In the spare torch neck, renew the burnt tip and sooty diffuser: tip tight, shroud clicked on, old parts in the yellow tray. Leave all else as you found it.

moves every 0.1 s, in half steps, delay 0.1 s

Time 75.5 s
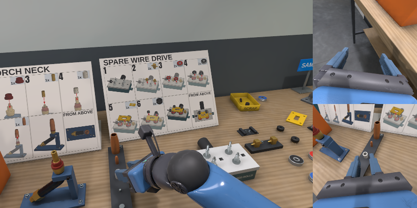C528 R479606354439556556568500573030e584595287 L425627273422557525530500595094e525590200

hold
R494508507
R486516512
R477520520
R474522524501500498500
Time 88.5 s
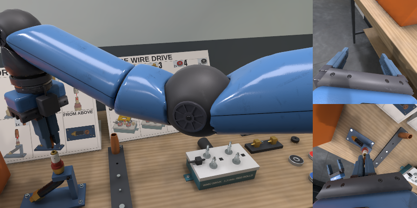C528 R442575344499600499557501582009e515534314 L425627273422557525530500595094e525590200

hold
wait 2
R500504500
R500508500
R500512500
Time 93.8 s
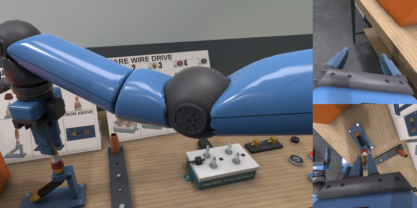C528 R442579344500600500518500598018e515534314 L425627273422557525530500595094e525590200

R502500501499432502500
R500500500502400501500
R500498500502390501500
R501498498502390501500
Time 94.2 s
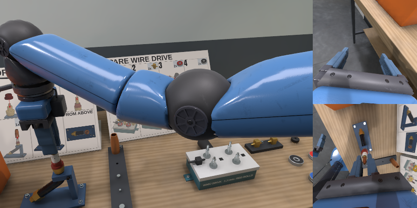C528 R442579344499600500474500596018e515535314 L425627273422557525530500595094e525590200

R500500500502392501500
R500500500500390500500
R500498500500390500500
R500498500502390501500
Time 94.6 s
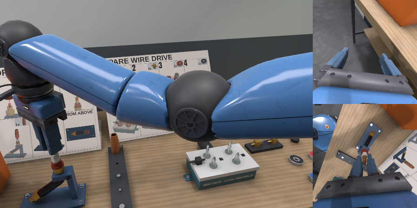C528 R442579344499600500411499545018e515536314 L425627273422557525530500595094e525590200

R501500498502390501500
R501500498502390501500
R500498500502390501500
R502498501500390500500
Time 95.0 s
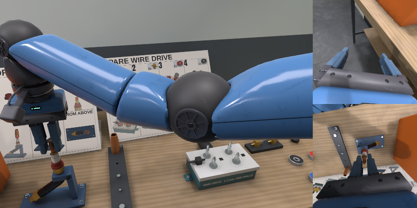C528 R442579344498600500407499464018e516536314 L425627273422557525530500595094e525590200

R502500501500390500500
R500500500502390501500
R500500500502390501500
R501498498502392501500
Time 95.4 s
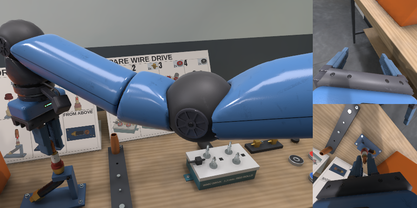C528 R442579344498600499465499407018e516536314 L425627273422557525530500595094e525590200

R501498498502390501500
R500498500502390501500
R500500500502390501500
R502500501500390500500
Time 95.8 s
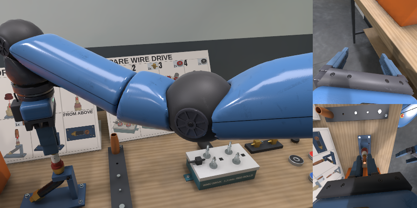C528 R442579344498600499545500411018e516536314 L425627273422557525530500595094e525590200

R502500501500390500500
R500498500502390501500
R501500498502390501500
R501498498502416501500
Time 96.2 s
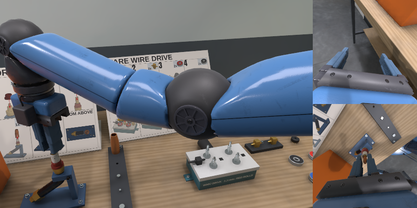C528 R442579344499600499599501484018e515535314 L425627273422557525530500595094e525590200

R500498500500460500500
R500500500
hold
hold
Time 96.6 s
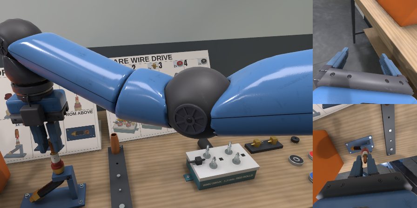C528 R442579344500600499599501512018e515535314 L425627273422557525530500595094e525590200

R500500500500500500482
hold
hold
hold
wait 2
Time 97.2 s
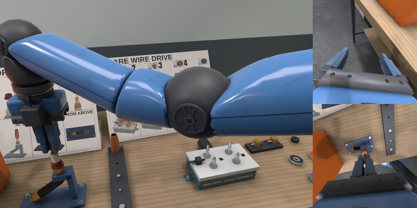C528 R443579344500600499599500512009e515535314 L425627273422557525530500595094e525590200

R498498499500524500500
R498498499500570500500
R498498499499600502500
R498498499499610502500
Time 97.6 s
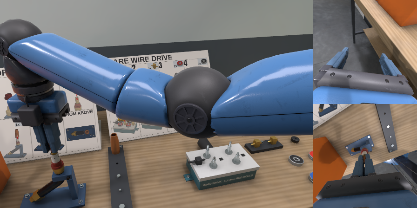C528 R443579344500600499599500488009e515535314 L425627273422557525530500595094e525590200

R498498499500612500500
R498498499498610499500
R500498500498610501500
R500498500500610500500
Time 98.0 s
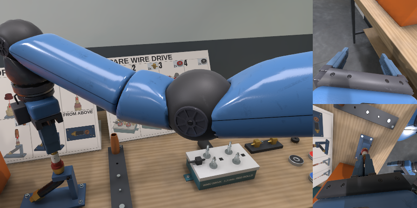C528 R442579344499600499549500413009e516536314 L425627273422557525530500595094e525590200

R500498500498608499500
R499498498498610499500
R499498498498610499500
R501498498498610501500
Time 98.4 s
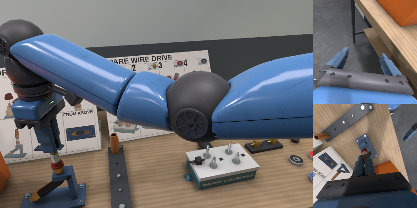C528 R442579344499600500479500402009e515536314 L425627273422557525530500595094e525590200

R501498498498610501500
R499498498498610499500
R499498498498610499500
R499498498498610501500
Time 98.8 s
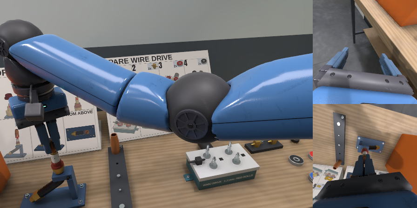C528 R442579344499600501413500451009e515536314 L425627273422557525530500595094e525590200

R499498498498608501500
R499498498498608501500
R499498498498610501500
R499498498498610501500
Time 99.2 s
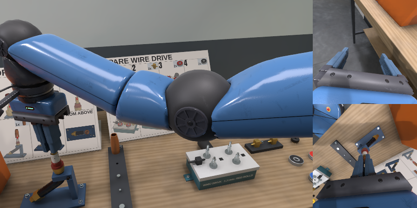C528 R443579344500600500405500531009e515536314 L425627273422557525530500595094e525590200

R499498498499610502500
R499498498499610502500
R499498498498610501500
R499498498498610501500
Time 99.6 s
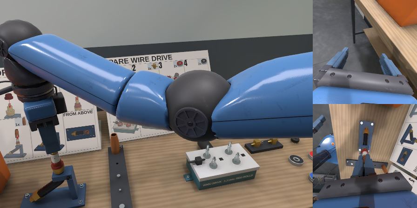C528 R443579344500600500459500591009e515536314 L425627273422557525530500595094e525590200

R499498498500586500500
R498498499500540500500
hold
R498498499499500502500
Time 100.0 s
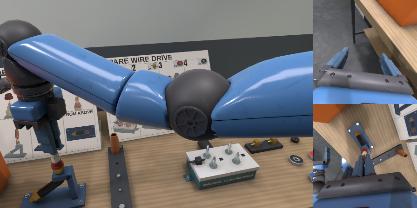C528 R443579344500600500518500598009e515535314 L425627273422557525530500595094e525590200

hold
hold
R498498499499500502515
R498498499499500502510
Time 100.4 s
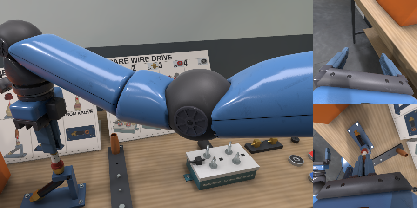C528 R443579344500600500518500598009e515535314 L425627273422557525530500595094e525590200

hold
hold
R498500499500498500500
hold
